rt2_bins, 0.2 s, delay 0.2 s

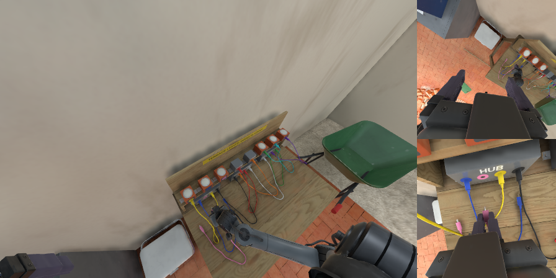R 328 -164 85, 39 -1 -92, -3 -100 0, 12. L 321 210 653, 1 0 -100, 38 -92 0, 94. Base. Camera 221 -44 955, 50 -36 -79, -58 -81 0

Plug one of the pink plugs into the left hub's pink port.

0 137 127 118 128 128 128 255 128 128 128 128 128 128 0 128 128 128
